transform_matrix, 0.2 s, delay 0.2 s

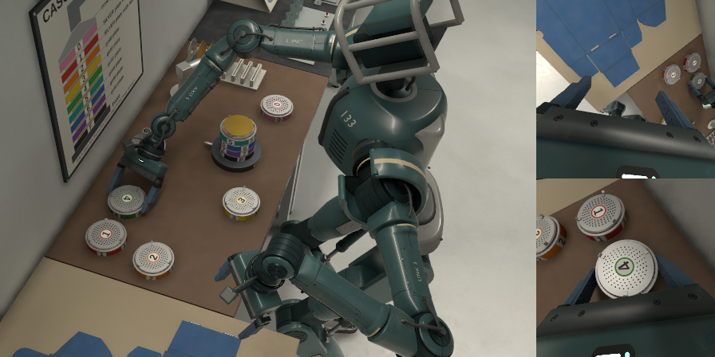R 620 18 779, 35 61 -70, 87 -50 0, 97. L 335 447 1014, 36 -8 -93, 45 -86 25, 110. Base. Camera 344 1127 2141, -4 -67 -74, -100 -3 9
right matrix: 0.353 0.866 0.354 0.620 0.610 -0.500 0.615 0.018 0.709 -0.001 -0.705 0.779; gripper: 0.097
left matrix: 0.816 0.449 0.365 0.335 0.507 -0.858 -0.078 0.447 0.278 0.249 -0.928 1.014; gripper: 0.110
base: 0.000 0.000 0.000

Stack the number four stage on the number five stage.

right matrix: 0.319 0.893 0.318 0.612 0.630 -0.451 0.633 0.010 0.708 -0.002 -0.706 0.815; gripper: 0.088
left matrix: 0.816 0.449 0.365 0.335 0.507 -0.858 -0.078 0.447 0.278 0.249 -0.928 1.013
